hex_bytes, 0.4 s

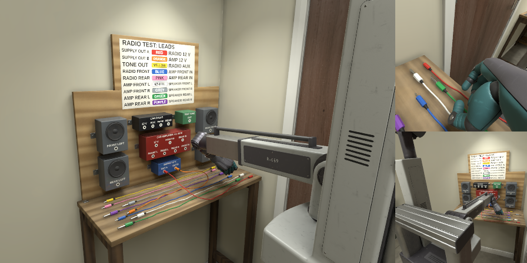R 160 501 1219, 17 88 45, 91 4 -42, 7, tips 17 30 104, 18 66 105, 7 36 86, -8 31 78, -18 32 70. Base. Camera 1419, 1 24 97, 100 -2 0

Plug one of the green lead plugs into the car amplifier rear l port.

8D69CD9B97758029DBEEE800800800800800800800800800800800800800800800800800800
